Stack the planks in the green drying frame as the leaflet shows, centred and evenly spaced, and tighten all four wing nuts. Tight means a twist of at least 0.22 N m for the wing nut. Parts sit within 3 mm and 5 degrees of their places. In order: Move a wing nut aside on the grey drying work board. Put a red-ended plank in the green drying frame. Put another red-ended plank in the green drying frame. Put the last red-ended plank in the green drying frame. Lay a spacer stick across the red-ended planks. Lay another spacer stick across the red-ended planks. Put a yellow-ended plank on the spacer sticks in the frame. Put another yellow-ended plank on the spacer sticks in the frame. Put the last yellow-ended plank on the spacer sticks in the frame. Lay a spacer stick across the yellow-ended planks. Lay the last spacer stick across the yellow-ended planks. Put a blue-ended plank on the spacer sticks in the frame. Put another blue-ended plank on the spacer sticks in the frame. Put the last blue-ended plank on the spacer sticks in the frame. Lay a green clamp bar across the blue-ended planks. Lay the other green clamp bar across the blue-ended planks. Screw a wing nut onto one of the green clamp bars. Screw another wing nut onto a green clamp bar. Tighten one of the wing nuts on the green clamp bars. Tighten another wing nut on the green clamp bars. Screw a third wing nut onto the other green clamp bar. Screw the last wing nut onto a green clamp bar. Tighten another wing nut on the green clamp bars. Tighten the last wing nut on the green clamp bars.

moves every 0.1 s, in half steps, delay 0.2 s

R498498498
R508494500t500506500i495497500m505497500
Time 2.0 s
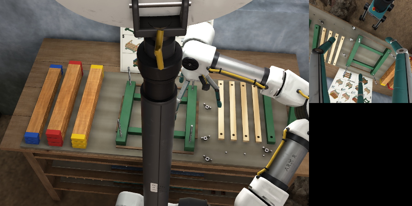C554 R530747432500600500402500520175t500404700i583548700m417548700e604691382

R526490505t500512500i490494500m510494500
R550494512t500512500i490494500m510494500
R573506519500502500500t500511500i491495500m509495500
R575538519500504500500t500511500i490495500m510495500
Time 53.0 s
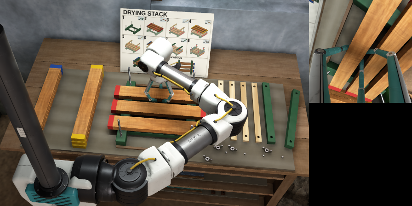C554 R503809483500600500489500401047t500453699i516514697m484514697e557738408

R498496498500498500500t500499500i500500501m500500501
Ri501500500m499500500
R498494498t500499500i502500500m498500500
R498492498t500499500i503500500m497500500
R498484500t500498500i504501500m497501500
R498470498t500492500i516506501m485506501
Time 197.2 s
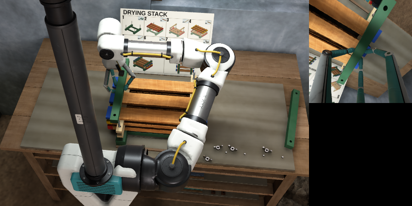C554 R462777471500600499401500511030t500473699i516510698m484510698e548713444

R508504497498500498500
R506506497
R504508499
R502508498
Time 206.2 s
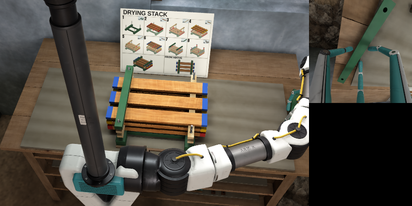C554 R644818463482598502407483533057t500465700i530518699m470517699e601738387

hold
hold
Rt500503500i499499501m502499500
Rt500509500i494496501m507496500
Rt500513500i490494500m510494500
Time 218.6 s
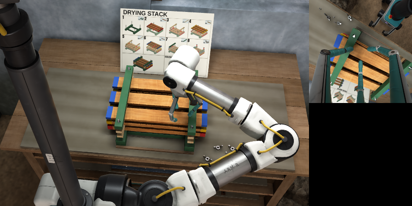C554 R522778440500600500401500512052t500467699i528516699m472516699e584723375

R508484489500492500500t500504500i497498500m503498500
R519472476500482500500t500510500i492496500m508495500
R542468455500458500500t500501500i499500500m501499500
R563476438500436500500t500505499i494496499m506496499
R579488424500416500500t500502500i499499501m501499501
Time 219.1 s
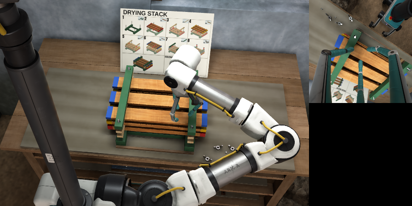C554 R523776439500600500400500508044t500471699i525514699m475514699e585723373

R583502418500406500500i497498501m503498501
R579530422498402498500t500503501i497499501m502499501
R570558431498404498500t500503500i495498499m505497499
R553588447498416498500t500509498i489494497m511494497
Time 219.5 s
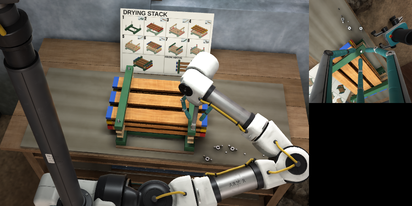C554 R536773427499600501407500463036t500475699i522512699m479512700e590726356

R538606459498432500500t500502499i498499499m502499499
R524616473500458500500t500499501i503501501m497502501
R515618482
R508608489
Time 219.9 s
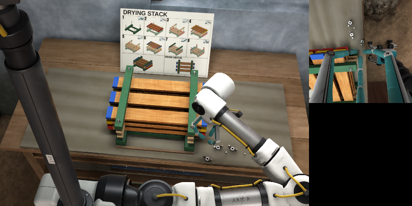C554 R547787416500600500438500421019t500482698i513508698m487507698e593731339

R503590494
R499566496
R496544497
R496522497
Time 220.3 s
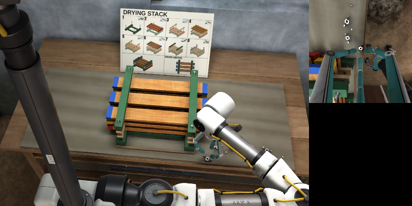C554 R550807414499600499445499416030t500479700i519511699m482511699e593734334

hold
hold
hold
R498498498
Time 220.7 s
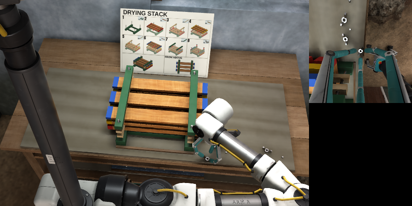C554 R549813414499600500445500417030t500479700i519511699m482511699e593734333

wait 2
R498508500
R498518498
R498526498
R498526498
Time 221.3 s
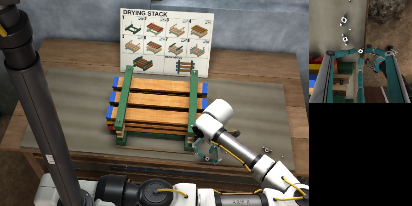C554 R550814414499600500445500417030t500479700i519511699m482511699e593734333

R498522498
R498514500
R498506498
hold
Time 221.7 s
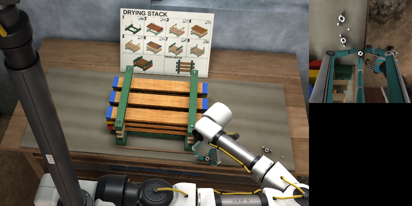C554 R550819414499600500445500417030t500479700i519511699m482511699e593735334

hold
hold
Rt500506499i496498500m504498500
R498498500
Rt500506500i496498500m504497500
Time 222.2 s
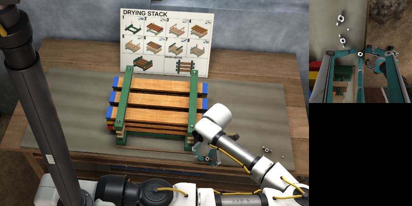C554 R550820414499600500445500417030t500479700i519511699m482511699e593735334

Rt500504500i496498500m504497500
Rt500504500i496498500m504497500
Rt500505500i496498500m504498500
Rt500499500i496497500m501500500
